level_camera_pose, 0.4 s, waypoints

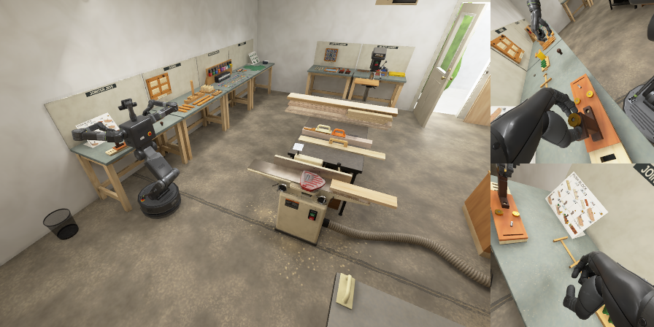R -1271 1224 2662, 0 100 -1, -100 0 -3, 6, tips 18 32 106, 18 62 108, 6 43 74, -10 40 66, -22 39 59. L -1516 1271 2241, 0 100 0, -44 0 -90, 26, tips 15 -26 124, 24 -67 125, 6 -68 125, -10 -43 56, -22 -42 51. Base. Camera 2289, -1 59 80, 100 1 0
R182806915500600499400500497006t500500500i500500500m500500500r500500500l500500500 L121818810500600500456500410026t500500500i500500500m500500500r500500500l500500500 B500500500

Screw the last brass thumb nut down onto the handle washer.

R182806916500600499400500497006t500499500 L121818810500600499510499401028i500499500r500502507l500502505
